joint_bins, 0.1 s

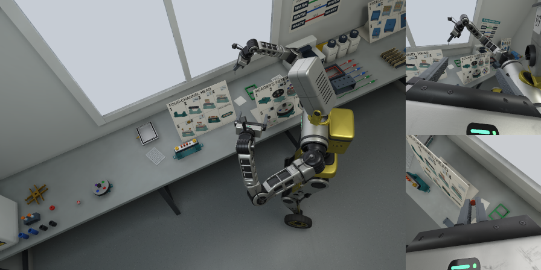R joints 79 66 -49 95 -106 93 23, 523 -393 366, 52 0 -85, -1 -100 0, 11. L joints 71 38 -15 108 -56 82 -11, 346 99 559, -5 -97 -25, -100 4 3, 110. Torso joints 456. Base. Camera 244 874 1629, 24 -50 -83, -96 -23 -15

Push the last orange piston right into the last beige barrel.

128 128 128 128 128 128 128 1 128 128 128 128 128 128 128 255 128 135 129 140
